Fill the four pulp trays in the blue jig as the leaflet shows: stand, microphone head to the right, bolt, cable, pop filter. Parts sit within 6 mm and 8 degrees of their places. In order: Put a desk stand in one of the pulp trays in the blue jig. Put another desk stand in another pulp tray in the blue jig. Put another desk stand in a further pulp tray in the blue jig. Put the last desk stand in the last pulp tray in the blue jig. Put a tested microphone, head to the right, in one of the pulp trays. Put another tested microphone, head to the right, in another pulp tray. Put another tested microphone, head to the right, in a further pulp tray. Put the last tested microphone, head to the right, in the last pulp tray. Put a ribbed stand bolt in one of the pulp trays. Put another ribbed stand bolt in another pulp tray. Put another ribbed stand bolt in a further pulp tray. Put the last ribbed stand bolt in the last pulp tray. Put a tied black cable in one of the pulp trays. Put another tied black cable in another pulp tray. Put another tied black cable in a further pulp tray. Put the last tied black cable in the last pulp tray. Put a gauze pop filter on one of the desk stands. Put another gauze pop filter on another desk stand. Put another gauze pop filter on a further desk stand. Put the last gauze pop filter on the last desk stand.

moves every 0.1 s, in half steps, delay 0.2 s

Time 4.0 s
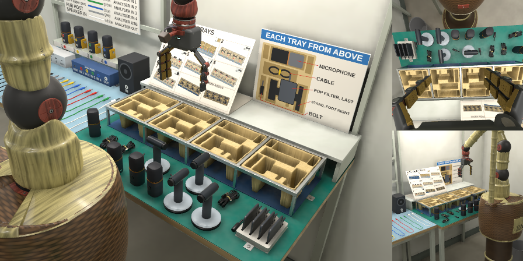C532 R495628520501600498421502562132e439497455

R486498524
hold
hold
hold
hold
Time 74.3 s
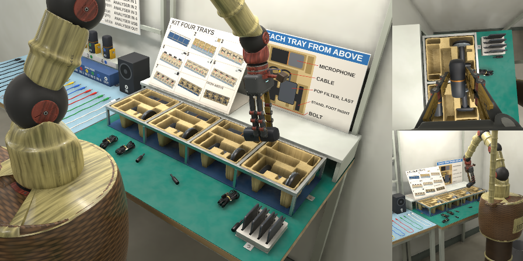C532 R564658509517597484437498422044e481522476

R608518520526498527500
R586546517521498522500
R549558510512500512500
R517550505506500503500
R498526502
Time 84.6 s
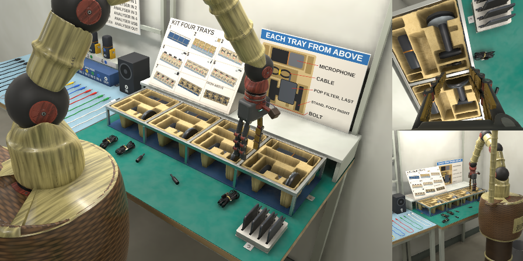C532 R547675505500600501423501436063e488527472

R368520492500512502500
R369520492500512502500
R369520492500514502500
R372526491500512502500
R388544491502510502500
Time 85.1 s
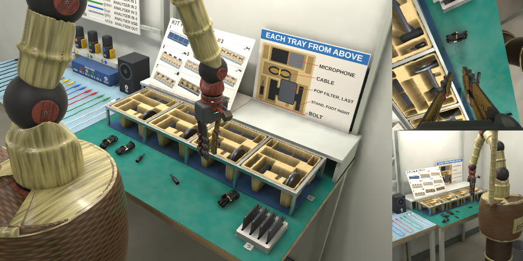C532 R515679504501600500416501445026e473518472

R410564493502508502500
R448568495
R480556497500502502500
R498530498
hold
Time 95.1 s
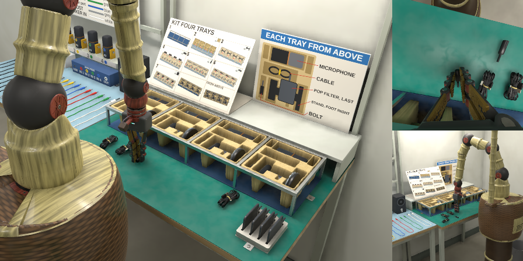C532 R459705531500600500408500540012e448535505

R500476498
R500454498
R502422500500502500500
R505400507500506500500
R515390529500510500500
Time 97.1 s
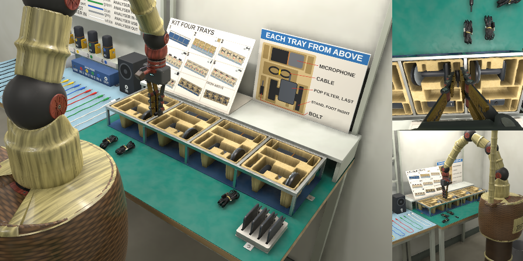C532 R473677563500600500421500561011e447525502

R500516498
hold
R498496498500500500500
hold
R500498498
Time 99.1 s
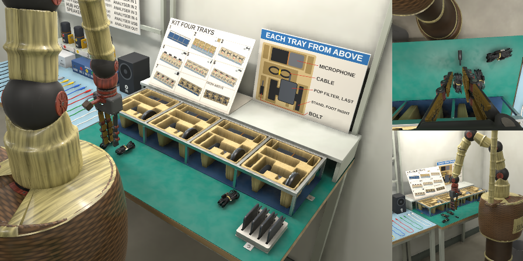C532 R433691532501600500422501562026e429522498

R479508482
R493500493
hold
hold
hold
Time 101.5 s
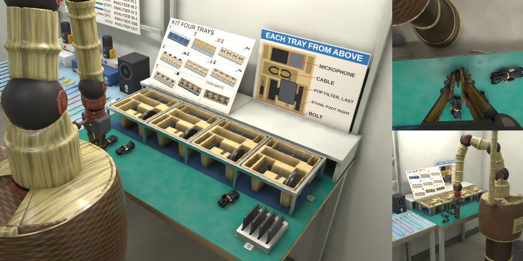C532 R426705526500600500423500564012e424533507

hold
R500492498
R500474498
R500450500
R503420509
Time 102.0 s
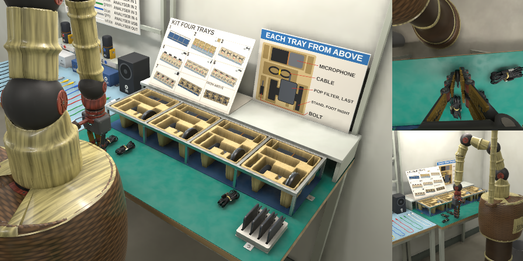C532 R426704526500600500423500564011e424533506

R504402523
R507408556500498500500
R509428589
R511456613498498500500
R514472624
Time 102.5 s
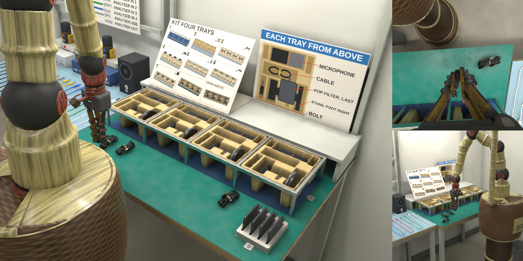C532 R426687531500600501423499563011e424519495

R514482622
R514478622502498500500
R512478620
R512478620
R513480616
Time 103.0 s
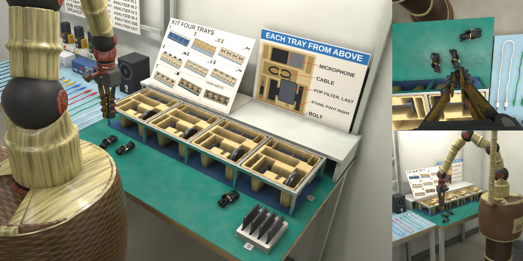C532 R430679566500600499422500562011e425523504

R512482609502498498500
R510484585
R507488556
R504492525
R501494506
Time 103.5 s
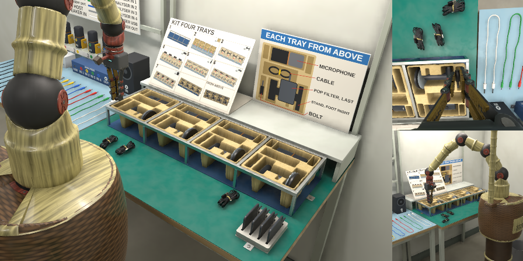C532 R433675592500600499421501561011e426532516

R501496496502500500500
hold
R500500498
R500514498
R503528496
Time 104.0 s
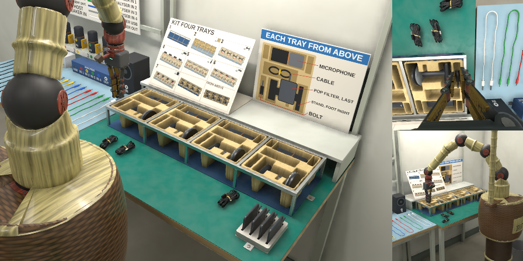C532 R433675595500600500421500561011e426533517

R503534496
R503528496500500500511
R501514496
hold
hold
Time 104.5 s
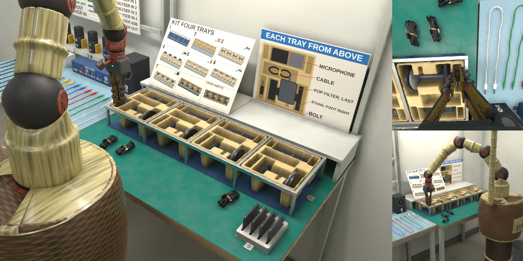C532 R433682595500600499421500561011e426538520

hold
hold
R498494498
R499474496500496502500
R495454493498486502526
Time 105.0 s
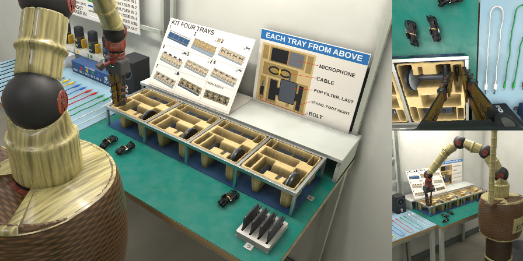C532 R433682594500600500421500561022e426538520

R482452477493468505500
R465470458487448508500
R452496445481438507500
R445516442479434505500
R442528437477434502500
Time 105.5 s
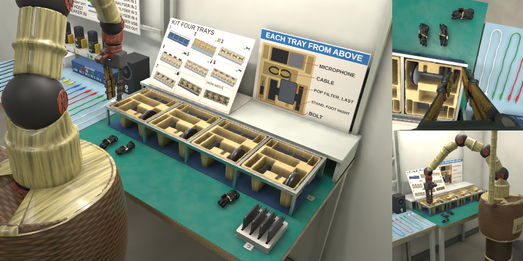C532 R428675589497600493408500538028e425533517

R444526436479434503500
R446524436480434499500
R446526436480434497500
R445526438479434494500
R445526438479434492500
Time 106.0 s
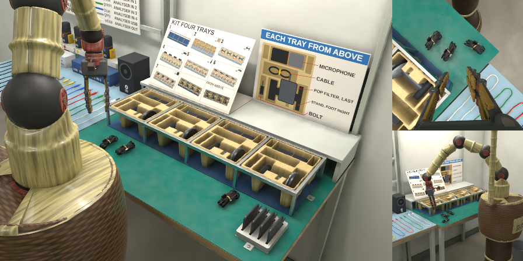C532 R414682574506597475402501481048e415536519

R445524438482434489500
R445524438484436487500
R447524440486436487500
R450522445488440486500
R461518455492452488500
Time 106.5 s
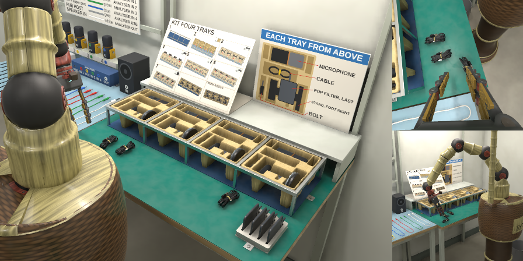C532 R400689559531590470429501430048e397541519

R473512467495466491500
R489504484497482495500
Re485500516
Re495498517
Re494498513
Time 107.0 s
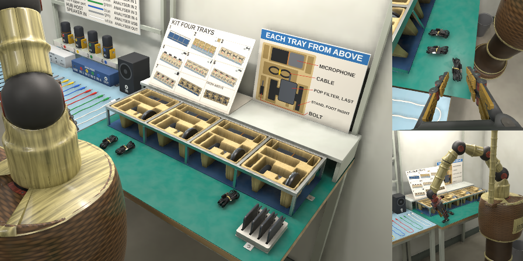C532 R393693551547585477456500410048e383544515

hold
R499496496
Re496502510
hold
hold
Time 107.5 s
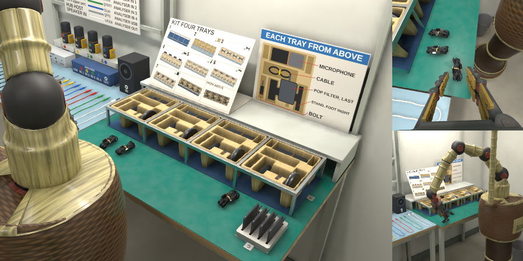C532 R393693551546585477455500411048e383543516

R505518497500498500500
R507540495500494500500
R507552493
R502542498502496500460
R503524496502498500460
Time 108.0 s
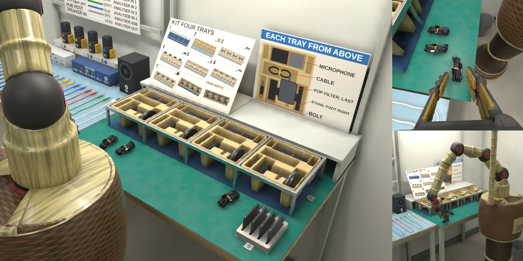C532 R394698551547585477457500410048e382546518

R501506496502500502460
hold
hold
R502498500500500498460
R502498498500500498464
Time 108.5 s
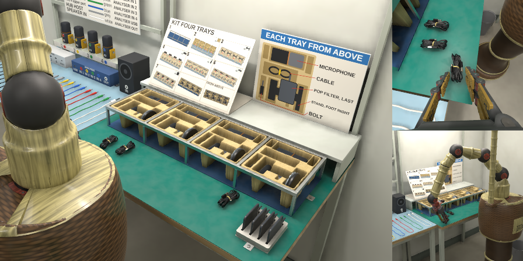C532 R394703551546586478458499409040e381550520

hold
R501500496
hold
R501496496
R501476496502508502500
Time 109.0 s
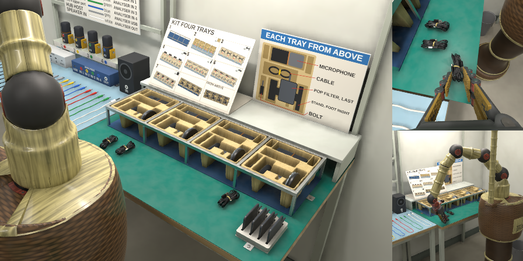C532 R394703551547586478458500409030e381550520

R503446496502518502500
R507406497503534505500
R517384495505550507500
R539388494507564509500
R562408492507570509500
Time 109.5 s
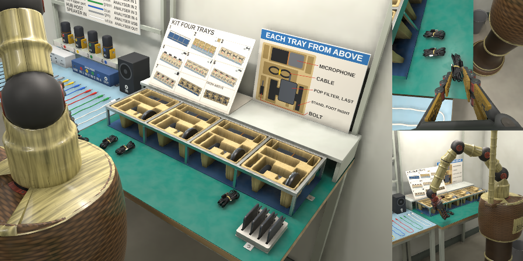C532 R395691551541587473444501417030e385543517

R587438488507574507500
R603458491507574505500
R614476487508574503500
R620482488510572502500
R620486486512570500500
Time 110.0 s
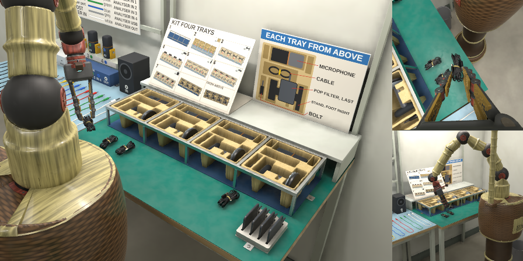C532 R414673549513592462406500466030e408527511

R622488486512570498500
R622488486511572498500
R622488488511572496500
R621486490511570494500
R622488488510570491500
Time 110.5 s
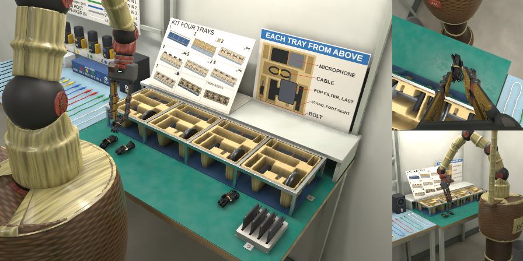C532 R445671546490595470404499529030e434522505

R622488488510572491500
R624488488508572491500
R624486488508570489500
R624488488506570489500
R622486488504572487500
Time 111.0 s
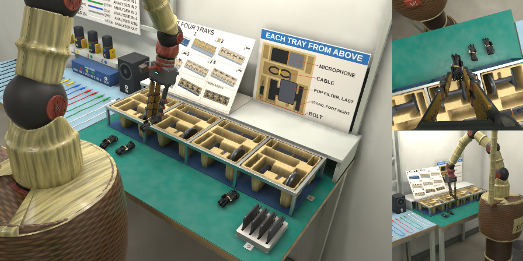C532 R476669544482598487441500581030e453520495

R622488488502572486500
R623488490502570486500
R624488488500570486500
R624488488500572488500
R622488488498572488500
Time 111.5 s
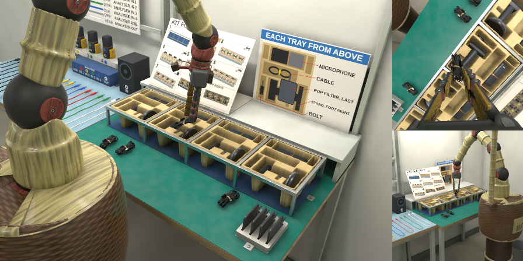C532 R507666541489599500500500600030e466520488

R620492488496570487500
R611498490496564487500
R576518494495544491500
R537534496497522495500
R506528499499508496500
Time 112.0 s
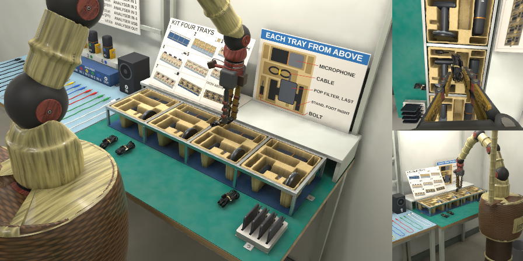C532 R538665539498600501557500582030e477526485

R498508502
hold
hold
hold
hold
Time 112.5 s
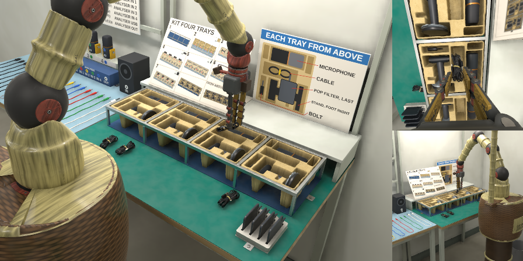C532 R540670538501600500562499579030e481530487

hold
R498498500
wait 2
R500520502500508500500
R499546504500516500500
R497560504500514500500
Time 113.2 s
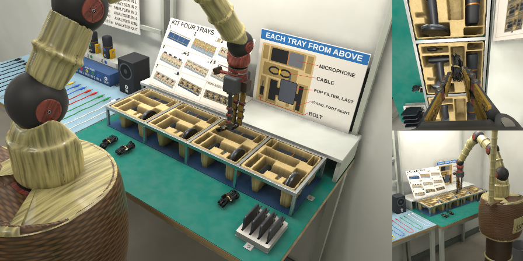C532 R540671539500600500562500579030e481530487

R500550502502508500512
R498526498
hold
hold
hold
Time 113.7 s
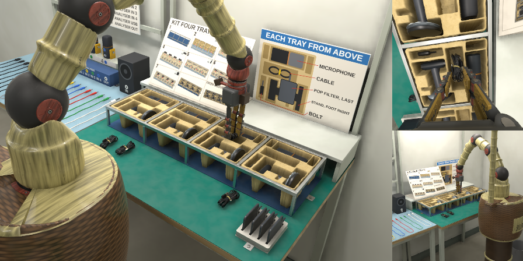C532 R540682540500600500568500573030e485537491

hold
hold
hold
R498494500
R498476500500504500500
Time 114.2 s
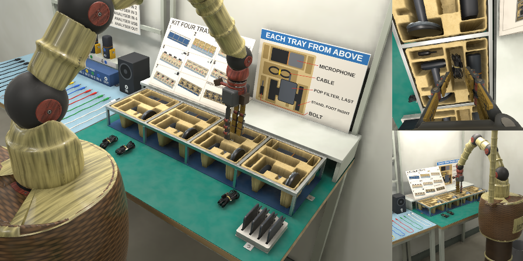C532 R540682540500600500568500573042e485537491

R499452496502510502506
R496428477507526505500
R490426454513544508500
R484456428516558511500
R481494410518564511500
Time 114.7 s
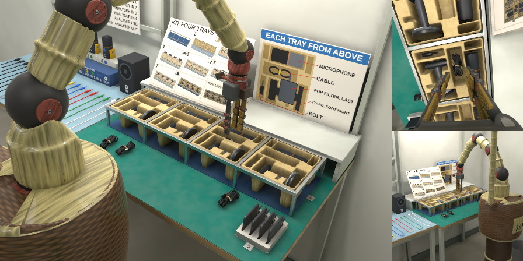C532 R540675538498600502574500567042e482532487

R480524399521566510500
R482528400521566508500
R480528399521566506500
R478526401522566502500e504492438
R478526401521564497500e496496440
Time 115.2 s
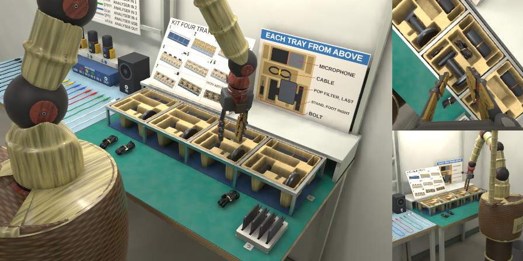C532 R535673517497598521598499518048e481522470

R480526401519562495500
R479528407517560495500
R480522414517558493500
R480526415515556492500
R482530416514556490500
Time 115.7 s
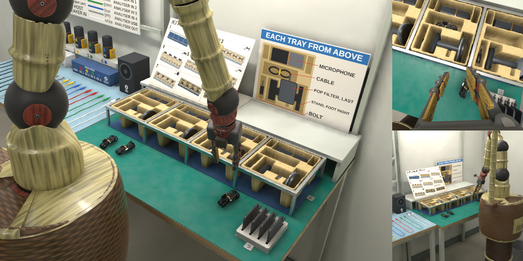C532 R531680493515592537593500463048e476523452

R486536429512548490500e460542471
R489542456507532493500
R499540480
R503524496498504498500
hold
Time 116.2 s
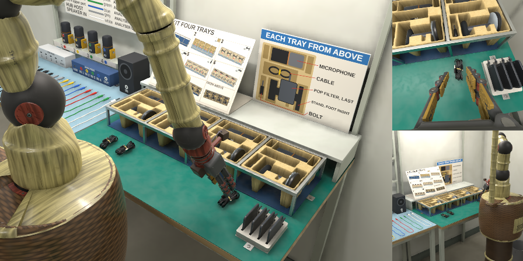C532 R527689474536586536570501428048e463533442

hold
hold
hold
hold
hold
